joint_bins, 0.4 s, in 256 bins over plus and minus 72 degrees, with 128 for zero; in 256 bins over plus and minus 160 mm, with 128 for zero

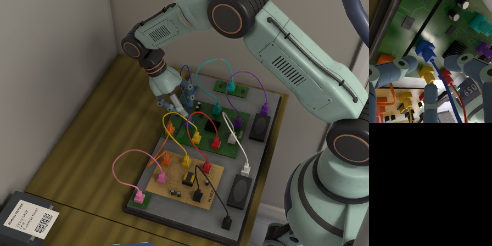R joints 13 47 82 -4 75 165, 439 -131 920, -50 2 -87, -87 -7 49, 37, tips 0 -26 147, 23 13 146, -23 14 146. Torso joints 306. Base. Camera 151 713 1907, 21 -61 -76, -95 -32 0

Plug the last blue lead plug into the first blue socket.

126 135 91 129 158 127 66 128 128 128 128 128 128 128 128 128 128 128 128 128
